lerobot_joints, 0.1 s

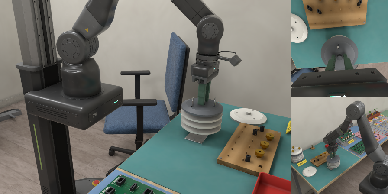R joints -14 39 93 0 48 18, 526 49 129, -1 0 -100, -6 -100 0, 25. Torso joints 509. Base. Camera 745 -754 480, -44 81 -39, 88 47 0
{"j1.pos": -14.0, "j2.pos": 38.9, "j3.pos": 93.5, "j4.pos": 0.1, "j5.pos": 47.9, "j6.pos": 17.5, "grip.pos": 23, "t1.pos": 508.8, "forward.pos": 0.0, "left.pos": 0.0, "turn_left.pos": 0.0}

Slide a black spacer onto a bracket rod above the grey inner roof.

{"j1.pos": -14.1, "j2.pos": 36.8, "j3.pos": 90.7, "j4.pos": 0.0, "j5.pos": 52.7, "j6.pos": 17.7, "grip.pos": 23, "t1.pos": 508.8, "forward.pos": -0.1, "left.pos": 0.0, "turn_left.pos": 0.0}
